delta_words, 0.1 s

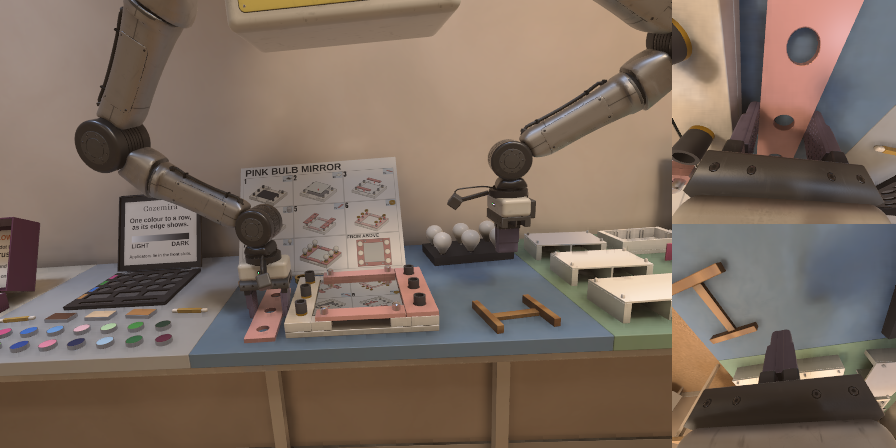R 323 263 775, -1 100 0, 6 0 100, 0. L -162 348 749, 0 100 -1, -100 0 2, 54. Base. Camera 361, -2 24 97, 100 8 0

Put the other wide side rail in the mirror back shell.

L up 6 close 10 B500500500
